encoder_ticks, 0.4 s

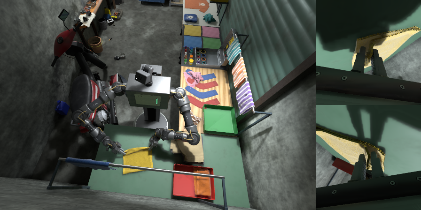R joints 80 51 -118 106 -11 0 20, 521 -188 831, 28 67 -68, -81 -22 -55, 13. L joints 69 27 -109 124 -28 -65 63, 456 45 833, 59 -39 -71, 81 22 55, 14. Torso joints 734. Base. Camera 769 123 2278, -48 -3 -88, -9 100 2
2957,2623,701,3251,1917,2049,2272,13,2838,2355,808,3463,1733,1309,2767,14,734,0,0,2048

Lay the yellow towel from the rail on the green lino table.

2959,2628,700,3259,1914,2046,2271,21,2840,2352,812,3469,1702,1312,2800,17,734,0,0,2048
